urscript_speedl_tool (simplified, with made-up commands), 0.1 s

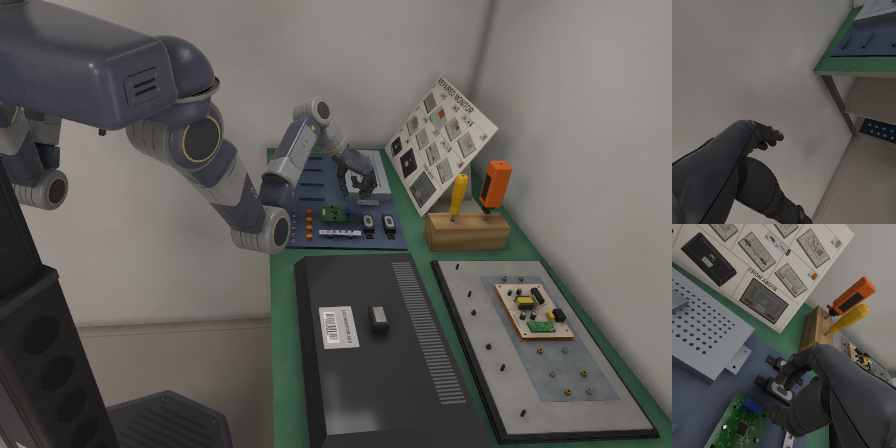R 88 596 997, 1 100 0, 100 -1 5, 26, tips 15 27 124, 24 67 125, 6 67 125, -10 40 66, -22 39 60. L -507 487 1082, 0 100 0, -38 0 -93, 96, tips 15 12 123, 21 -106 124, 4 -106 125, -13 -107 122, -28 -104 102. Base. Camera 689, 4 57 82, 100 -7 0

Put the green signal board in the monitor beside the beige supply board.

right: speedl(in_tool([0.021, -0.025, 0.057, 0.00, 0.00, 0.00]), a=5)
right: rq_move(187)
right: set_thumb([0.000, 0.000, 0.000])
right: set_index([0.000, 0.000, 0.000])
right: set_middle([0.000, 0.000, 0.000])
right: set_ring([0.000, 0.000, 0.000])
right: set_little([0.000, 0.000, 0.000])
left: speedl(in_tool([-0.004, -0.001, 0.001, 0.00, 0.00, 0.00]), a=5)
left: rq_move(0)
left: set_thumb([0.000, 0.000, 0.000])
left: set_index([0.000, 0.000, 0.000])
left: set_middle([0.000, 0.000, 0.000])
left: set_ring([0.000, 0.000, 0.000])
left: set_little([0.000, 0.000, 0.000])
set_base([0.000, 0.000, 0.00])
